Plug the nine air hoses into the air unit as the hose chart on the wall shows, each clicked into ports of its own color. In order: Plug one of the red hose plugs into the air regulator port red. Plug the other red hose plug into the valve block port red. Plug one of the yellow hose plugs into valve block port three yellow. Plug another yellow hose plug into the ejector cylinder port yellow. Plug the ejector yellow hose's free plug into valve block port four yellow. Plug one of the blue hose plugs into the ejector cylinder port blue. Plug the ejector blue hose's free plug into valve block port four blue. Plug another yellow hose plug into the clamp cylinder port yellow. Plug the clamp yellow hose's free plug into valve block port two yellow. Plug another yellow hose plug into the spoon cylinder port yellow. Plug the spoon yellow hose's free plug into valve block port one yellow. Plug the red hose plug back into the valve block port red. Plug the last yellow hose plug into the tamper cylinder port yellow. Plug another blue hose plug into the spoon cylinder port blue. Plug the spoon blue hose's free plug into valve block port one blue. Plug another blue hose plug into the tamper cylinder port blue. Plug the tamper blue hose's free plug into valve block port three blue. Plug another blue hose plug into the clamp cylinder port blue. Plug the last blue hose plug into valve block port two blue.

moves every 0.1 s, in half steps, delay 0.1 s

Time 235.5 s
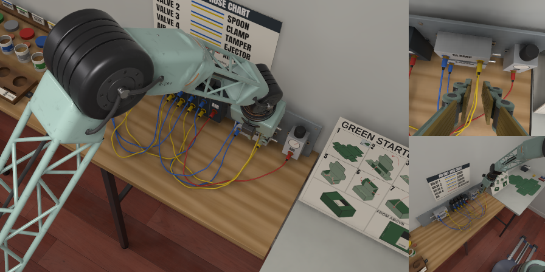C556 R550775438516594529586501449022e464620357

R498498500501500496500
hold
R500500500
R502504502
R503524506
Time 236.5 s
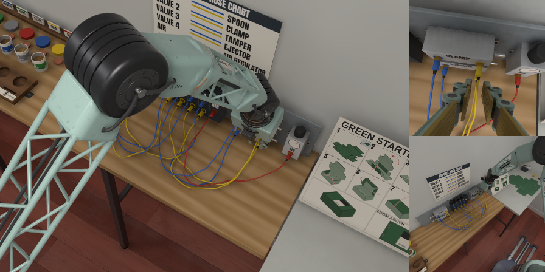C556 R553790443517594528586500449022e473631366

R510554517
R507536511
R503516506
hold
hold
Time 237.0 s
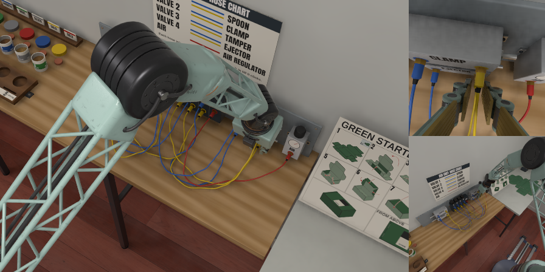C556 R555801447517594529586500449022e477636370

hold
hold
R500500500500500500478
hold
hold
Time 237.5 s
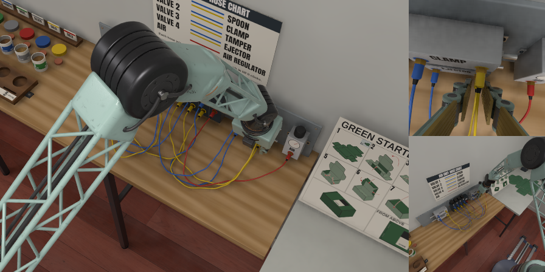C556 R555801447517594529586500449015e477636370

hold
hold
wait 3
R502500502
R503500505
R505500507
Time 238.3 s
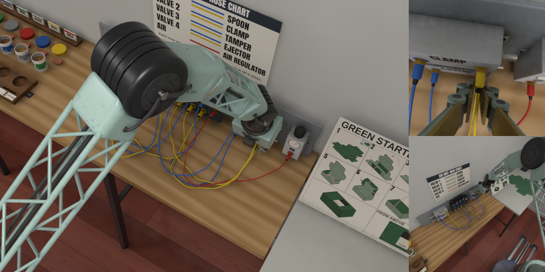C556 R555801447517594529586500449011e477636370

R507500511
hold
hold
R503502505
R502500500
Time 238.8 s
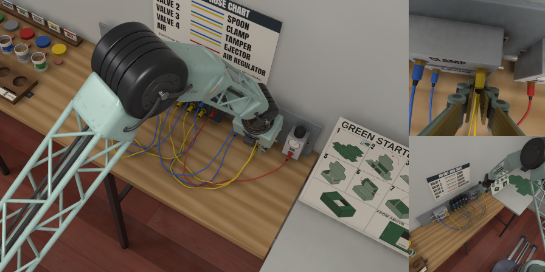C556 R555801447517594529586500449011e477637370

R500500498
R498500498
R498500498
hold
hold
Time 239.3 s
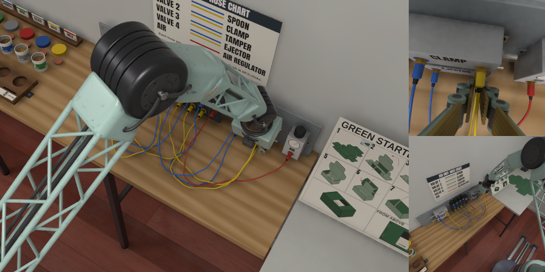C556 R555801447517594530586500449011e477636370

hold
R500500500502500498511
R500500500502500500500
hold
hold
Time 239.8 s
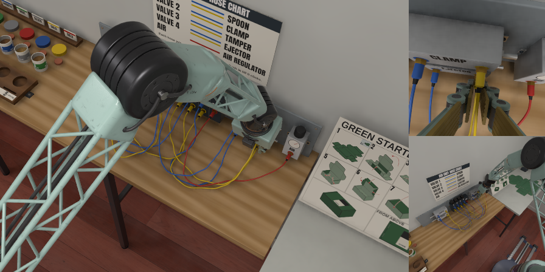C556 R555801446518594529586500449022e477636370

hold
hold
R497482495
R493460489
R487432478
R483416474
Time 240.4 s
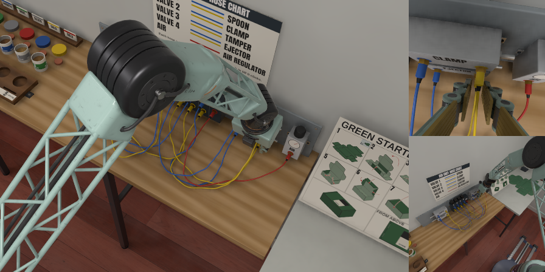C556 R554795445518594530586500449022e473631366

R480398467
R479388465497500504540
R471388458485500510540
R465394449471500518540
R454410437467500520540
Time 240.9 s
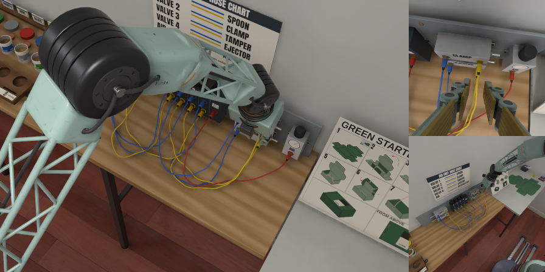C556 R548768435515596525586500449042e460616355

R444424426469500518531
R439440427476500515500
R446450438478500513500
R458464450482500512500
R468476465486500510500
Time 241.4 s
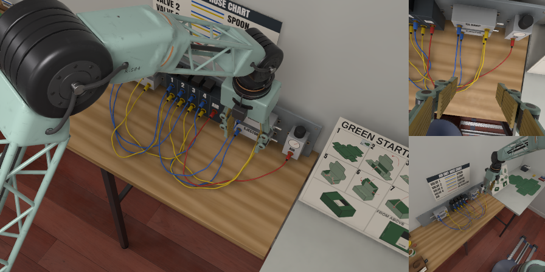C556 R534750418504600505586499449080e450608348

R484488482491500507500
R495496495
R500502500495500503500
hold
hold
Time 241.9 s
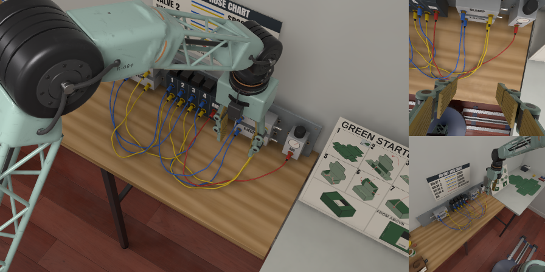C556 R531748415500600500586500449080e450608348

hold
hold
hold
hold
hold
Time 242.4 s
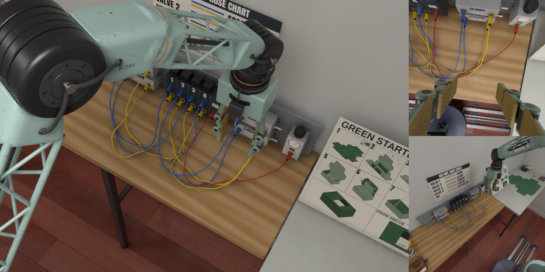C556 R531748415500600500586500449080e450609349

hold
hold
hold
hold
hold
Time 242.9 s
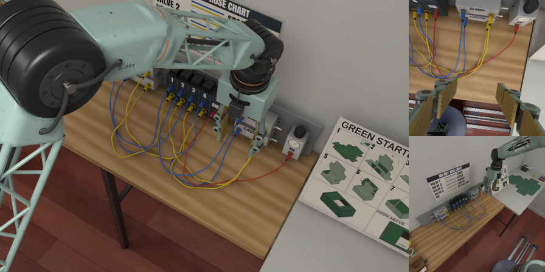C556 R531748415500600500586500449080e450609349

done
